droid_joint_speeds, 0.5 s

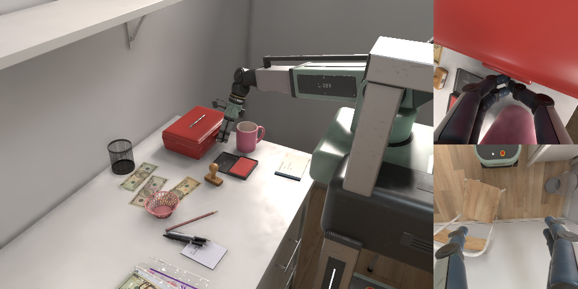R joints -22 102 217 0 -102 -68, 630 60 320, 0 0 -100, 0 100 0, 126, tips 0 -75 146, 12 74 147, -12 74 147. L joints 66 72 145 -23 -74 134, 179 699 40, -36 14 -92, 91 25 -31, 0, tips 0 9 145, 12 -4 146, -12 1 144. Torso joints 676. Camera -872 141 815, 72 40 -56, 49 -87 0

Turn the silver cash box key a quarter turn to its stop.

[0.00, 0.00, 0.000, 0.00, 0.00, 0.00, 0.00, 0.000, 0.000, 0.000, 0.000, 0.000, 0.000, 0.000, 0.000, 0.000, 0.53, -0.07, -0.093, 1.32, 0.49, -1.01, 1.00, 0.000, -0.014, -0.008, 0.000, 0.012, -0.005, 0.000, 0.011, -0.004, 0.000]
